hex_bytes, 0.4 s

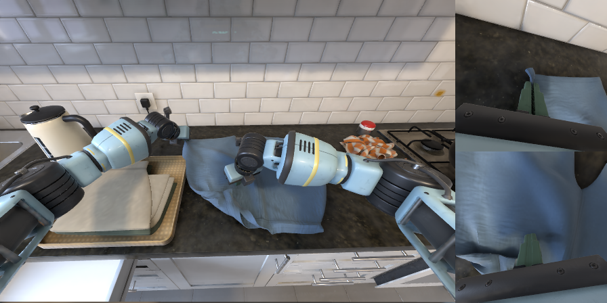R 35 482 374, -13 95 27, 90 1 43, 0. L -187 459 599, 18 75 64, 98 -14 -11, 3. Base. Head 0 42. Camera 1413, 0 67 74, 100 0 0

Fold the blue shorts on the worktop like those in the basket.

8227EB7517C57CE8A1E1B800800800800800800FFF800800800800800
